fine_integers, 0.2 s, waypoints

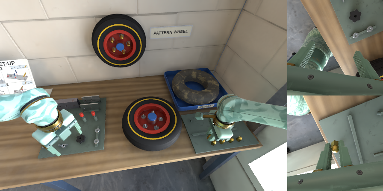R 350 -346 103, 1 -1 -100, 99 -13 1, 16. L 374 227 187, -1 0 -100, 77 -64 0, 87. Base. Head -9 47. Camera 110 -12 676, 67 -10 -73, -15 -99 0
34982,-34571,10323,23506,20628,63,1650,37389,22678,18701,-28407,-13409,89,8656,0,0,0,-1508,8220

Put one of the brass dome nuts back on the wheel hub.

36297,-32722,14152,19220,24758,-30,1062,37401,22694,18689,-28409,-13408,89,8656,6,-3,-1,-1536,8209
